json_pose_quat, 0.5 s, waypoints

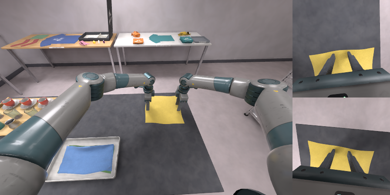R 672 -285 19, 0 0 -100, -100 7 0, 52. L 689 -45 20, 0 0 -100, 100 -7 0, 52. Base. Camera 139 -6 682, 70 -3 -72, -5 -100 0
{"right": {"position": [0.672, -0.285, 0.019], "rotation": [0.000, -0.682, 0.731, 0.001], "gripper": 0.052}, "left": {"position": [0.689, -0.045, 0.020], "rotation": [0.001, -0.731, -0.682, 0.000], "gripper": 0.052}, "base": [0.000, 0.000, 0.000]}

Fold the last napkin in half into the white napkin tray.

{"right": {"position": [0.671, -0.283, 0.012]}, "left": {"position": [0.689, -0.046, 0.012]}}
